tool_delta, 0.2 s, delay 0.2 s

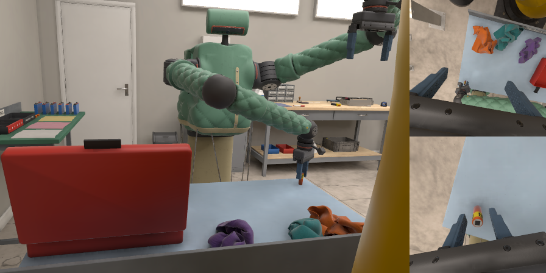R 451 458 1293, 0 100 -1, -68 0 -73, 44. L 488 -48 950, 0 100 0, -97 0 -22, 110. Base. Camera 504, 1 22 97, 100 -4 0

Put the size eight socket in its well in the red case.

R500500500500500501463 L500500500500500500500 B500500500
